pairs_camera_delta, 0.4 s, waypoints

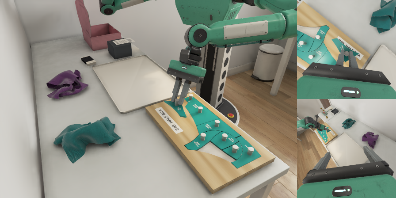R -128 -505 967, -1 96 -28, -99 3 14, 110. L 96 2 712, -26 94 21, -81 -34 48, 15. Base. Camera 501, -3 -83 -56

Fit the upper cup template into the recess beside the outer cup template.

R: position x=+0 y=+0 z=+0 | L: position x=+68 y=+64 z=-96 rotation rx=-2.6 ry=-21.5 rz=-13.4 grip=-2 | base forward=+0 left=+0 turn_left=+0.0
